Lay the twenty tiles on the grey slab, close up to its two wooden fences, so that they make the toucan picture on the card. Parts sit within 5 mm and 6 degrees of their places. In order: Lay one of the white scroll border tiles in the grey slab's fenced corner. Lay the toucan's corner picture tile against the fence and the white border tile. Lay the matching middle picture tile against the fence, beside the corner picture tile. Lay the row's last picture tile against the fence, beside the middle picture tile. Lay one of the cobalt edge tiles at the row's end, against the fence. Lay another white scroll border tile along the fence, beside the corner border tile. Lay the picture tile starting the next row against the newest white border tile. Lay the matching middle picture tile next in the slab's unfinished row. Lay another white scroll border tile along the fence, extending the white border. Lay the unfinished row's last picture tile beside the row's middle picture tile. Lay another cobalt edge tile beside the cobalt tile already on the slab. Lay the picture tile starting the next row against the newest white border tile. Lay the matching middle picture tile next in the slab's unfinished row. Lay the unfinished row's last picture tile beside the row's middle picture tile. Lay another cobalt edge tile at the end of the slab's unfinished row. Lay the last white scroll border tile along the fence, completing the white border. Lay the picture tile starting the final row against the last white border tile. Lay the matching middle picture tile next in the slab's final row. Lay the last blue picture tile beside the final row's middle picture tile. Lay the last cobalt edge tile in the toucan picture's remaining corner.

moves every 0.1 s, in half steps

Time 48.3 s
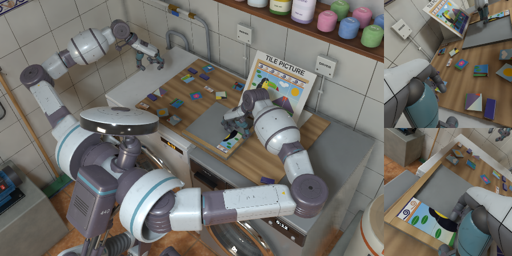C547 R524820532513598488426518565038t522519642i523599644m509555593e571772418 L424793628500600501400500505037t523482642i523402644m508446593e303763578

Ri500499500
hold
Ri500498500
hold
R498498502t499497506i499498505
R491496507t499498506i499498506
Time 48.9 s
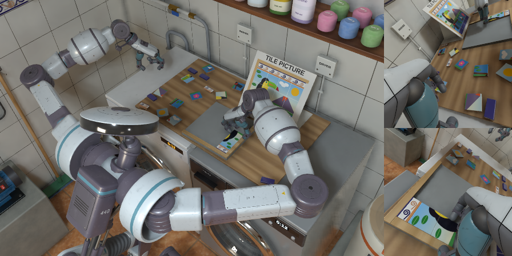C547 R524820532513598487426518565039t522518644i522599645m509555593e571772418 L424793628500600501400500505037t523482642i523402644m508446593e303763578

R487484510i499501506
R489466510i499502504
R483460523500506500500i500502501
R470476545500516502500t500499500i500501499e496480541
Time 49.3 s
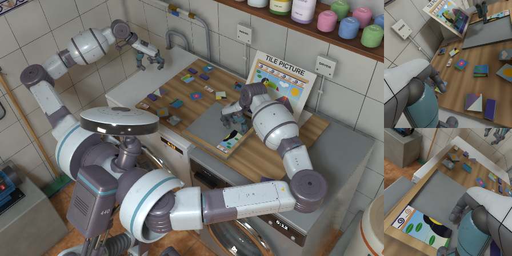C547 R521814535512598487428518567041t521517648i521601652m509555593e571770422 L424793628500600501400500505037t523482642i523402644m508446593e303763578

R456488571502530502500t500498500i500500498e491482564
R445486593505540503500e487478577
R441478610507548503500i500500499e481476590
R444478615507550503500e475472595
